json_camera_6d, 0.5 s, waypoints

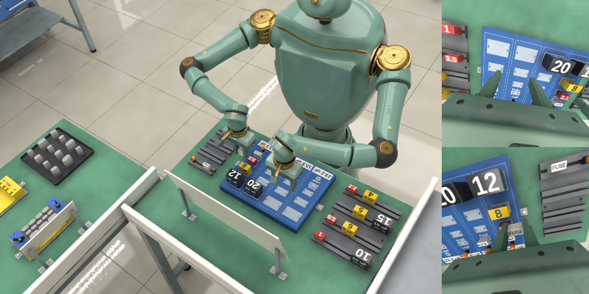R 76 21 1592, 12 63 77, -78 -41 46, 29. L 212 124 1451, 11 64 76, -78 -42 47, 58. Base. Camera 1333, -12 -63 -76
{"right": {"position": [0.076, 0.021, 1.592], "rotation": [-0.611, 0.658, -0.441, -0.783, -0.415, 0.464], "gripper": 0.029}, "left": {"position": [0.212, 0.124, 1.451], "rotation": [-0.620, 0.644, -0.448, -0.777, -0.424, 0.465], "gripper": 0.058}, "base": [0.000, 0.000, 0.000]}

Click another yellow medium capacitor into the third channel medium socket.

{"right": {"position": [0.224, 0.055, 1.536], "rotation": [-0.611, 0.657, -0.442, -0.782, -0.414, 0.466], "gripper": 0.000}, "left": {"position": [0.390, 0.175, 1.422], "rotation": [-0.612, 0.655, -0.443, -0.781, -0.415, 0.466], "gripper": 0.052}, "base": [0.000, 0.000, 0.000]}
